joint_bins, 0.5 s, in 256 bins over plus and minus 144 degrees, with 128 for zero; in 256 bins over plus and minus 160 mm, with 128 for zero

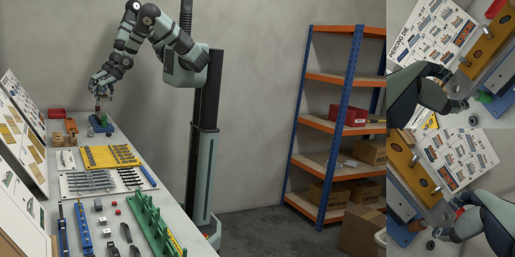R joints 146 7 12 131 11 22 -3, 465 -162 165, 1 0 -100, 100 10 1, 44, tips 13 10 105, 20 67 105, 6 66 105, -8 35 47. L joints 129 8 50 122 50 19 11, 465 46 165, 0 0 -100, -100 10 0, 44, tips 13 -9 105, 20 -67 105, 5 -65 105, -8 -35 48. Torso joints 802. Base. Camera 734 1626 470, -41 -87 -26, -91 41 8

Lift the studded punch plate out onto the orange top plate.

128 128 128 128 128 128 128 92 128 128 128 128 128 128 128 128 128 128 128 128 128 128 128 128 128 128 128 92 128 128 128 128 128 128 128 128 128 128 127 127 128 128 128 128
